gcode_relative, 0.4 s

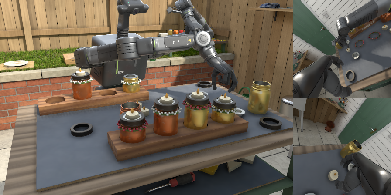R 637 155 939, 2 1 -100, 92 40 2, 48, tips 15 15 125, 24 79 125, 6 79 125, -9 40 66, -21 39 59. L 361 240 1077, 1 0 -100, -99 14 -1, 74, tips 15 -2 124, 24 -91 126, 6 -92 125, -10 -40 66, -21 -39 60. Base. Camera 1267 -720 1290, -75 56 -36, 60 80 0

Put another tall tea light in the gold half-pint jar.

T1 G91 G1 X-0.4 Y1.6 Z-33.5 A0.0 B0.0 C0.0 S48.8
